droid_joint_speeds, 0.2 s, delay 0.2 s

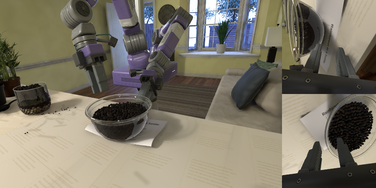R joints 52 6 -29 106 24 43 7, 163 -602 1050, 30 -8 -95, 92 -24 31, 36. L joints -47 83 27 79 16 -13 31, 246 -496 967, 8 -85 -53, -5 53 -85, 34. Torso joints 277. Camera 517 -946 1201, -49 80 -35, 86 50 -6

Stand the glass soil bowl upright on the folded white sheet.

[0.00, -0.23, -0.03, -0.18, -0.24, 0.40, 0.17, 0.36, 0.19, -0.47, 0.00, 0.43, 0.06, 0.09, 0.02, 0.35, 0.000]
